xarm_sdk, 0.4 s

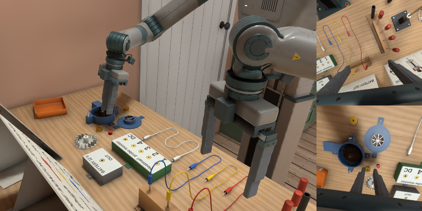R 651 -162 887, 21 5 -98, -26 96 0, 26. L 579 428 1036, 0 0 -100, 0 100 0, 128. Base. Camera 915 746 1396, -42 -78 -46, -89 45 5
right.set_servo_cartesian([650.9, -161.9, 887.0, -179.8, 12.5, -164.6])
right.set_gripper_position(172)
left.set_servo_cartesian([578.7, 428.0, 1036.4, -179.8, -0.1, -180.0])
left.set_gripper_position(850)
base.move(0.0, 0.0, 0.0)

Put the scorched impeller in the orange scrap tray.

right.set_servo_cartesian([645.6, -242.1, 881.9, -180.2, 33.9, -164.9])
left.set_servo_cartesian([578.7, 428.1, 1036.4, -179.9, -0.1, -180.0])
base.move(0.0, -0.1, 0.0)
